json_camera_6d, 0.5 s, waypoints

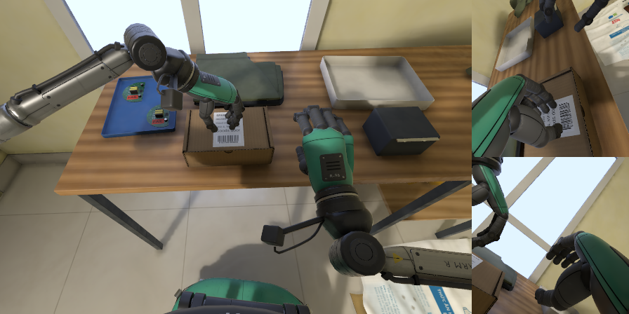R 125 -42 421, -1 -39 92, -10 -92 -39, 50, tips 15 14 124, 21 79 125, 4 79 125, -13 80 122, -27 82 109. L -30 -73 497, 2 56 83, -95 26 -16, 25, tips 15 -27 124, 21 -67 126, 4 -67 125, -13 -67 122, -27 -69 109. Base. Head 6 47. Camera 1265, -1 -57 -82
{"right": {"position": [0.125, -0.042, 0.421], "rotation": [-0.995, 0.094, 0.024, -0.096, -0.917, -0.388], "gripper": 0.050, "thumb": [0.015, 0.014, 0.124], "index": [0.021, 0.079, 0.125], "middle": [0.004, 0.079, 0.125], "ring": [-0.013, 0.080, 0.122], "little": [-0.027, 0.082, 0.109]}, "left": {"position": [-0.030, -0.073, 0.497], "rotation": [0.309, 0.784, -0.539, -0.951, 0.264, -0.161], "gripper": 0.025, "thumb": [0.015, -0.027, 0.124], "index": [0.021, -0.067, 0.126], "middle": [0.004, -0.067, 0.125], "ring": [-0.013, -0.067, 0.122], "little": [-0.027, -0.069, 0.109]}, "base": [0.000, 0.000, 0.000], "head": [0.101, 0.821]}

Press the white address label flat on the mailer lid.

{"right": {"position": [0.125, -0.042, 0.420], "rotation": [-0.995, 0.094, 0.024, -0.096, -0.917, -0.388], "gripper": 0.050, "thumb": [0.015, 0.015, 0.124], "index": [0.021, 0.079, 0.125], "middle": [0.004, 0.078, 0.125], "ring": [-0.013, 0.079, 0.122], "little": [-0.027, 0.081, 0.109]}, "left": {"position": [-0.137, -0.093, 0.466], "rotation": [0.302, 0.786, -0.540, -0.953, 0.258, -0.158], "gripper": 0.050, "thumb": [0.015, -0.014, 0.124], "index": [0.021, -0.079, 0.126], "middle": [0.004, -0.079, 0.125], "ring": [-0.013, -0.080, 0.122], "little": [-0.028, -0.082, 0.109]}, "base": [0.000, 0.000, 0.000], "head": [0.102, 0.820]}
